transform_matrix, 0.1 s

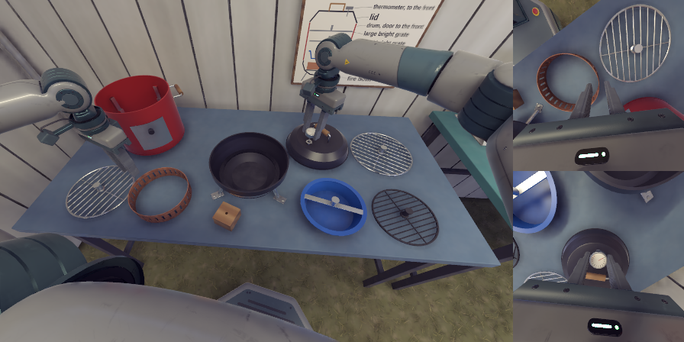R 699 -10 110, 0 0 -100, 59 80 0, 40. L 384 503 98, 0 0 -100, 18 98 0, 30. Camera 127 24 580, 59 17 -79, 28 -96 0
right matrix: -0.804 0.594 0.000 0.699 0.594 0.804 -0.001 -0.010 -0.001 -0.001 -1.000 0.110; gripper: 0.040
left matrix: -0.984 0.176 -0.001 0.384 0.176 0.984 0.004 0.503 0.001 0.004 -1.000 0.098; gripper: 0.030

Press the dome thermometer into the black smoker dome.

right matrix: -0.804 0.594 0.002 0.699 0.594 0.804 -0.001 -0.010 -0.002 0.000 -1.000 0.096; gripper: 0.030
left matrix: -0.984 0.176 0.000 0.384 0.176 0.984 0.004 0.503 0.001 0.004 -1.000 0.098
